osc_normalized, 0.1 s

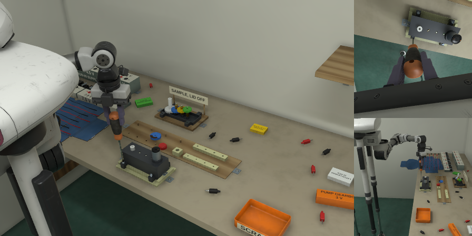R 585 46 201, -1 -1 -100, 31 -95 0, 31. Camera -229 -677 892, 72 44 -55, 49 -87 -6

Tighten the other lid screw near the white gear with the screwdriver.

[0.000, 0.004, 0.006, 0.000, 0.003, -0.358, 0.59]
